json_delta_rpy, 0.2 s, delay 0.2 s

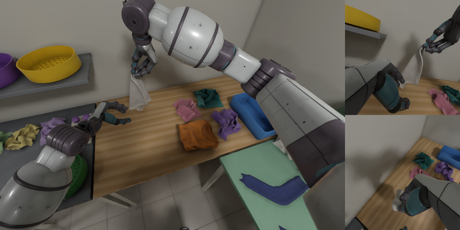R 710 90 344, 5 64 -76, 37 -72 -58, 0, tips 22 51 154, 30 68 156, 6 62 155. L 583 166 197, 33 -68 -66, -93 -34 -11, 46, tips 22 -25 153, 30 -91 154, 6 -91 154. Base. Head -7 51. Camera 156 -9 695, 62 -8 -78, -12 -99 0

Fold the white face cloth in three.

{}
